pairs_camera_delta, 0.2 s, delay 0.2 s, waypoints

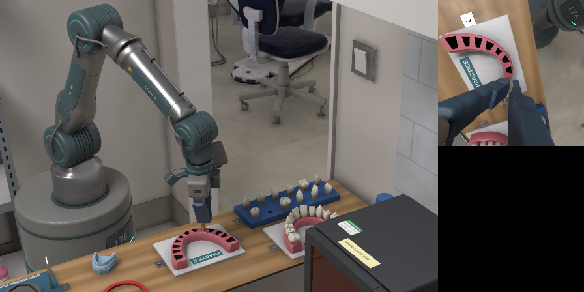R -35 175 1640, 7 84 54, 11 -55 83, 4. Camera 958, -4 -89 -46

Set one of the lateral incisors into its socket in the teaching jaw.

position x=+1 y=+9 z=+5 rotation rx=-0.8 ry=-0.2 rz=+0.5 grip=-4
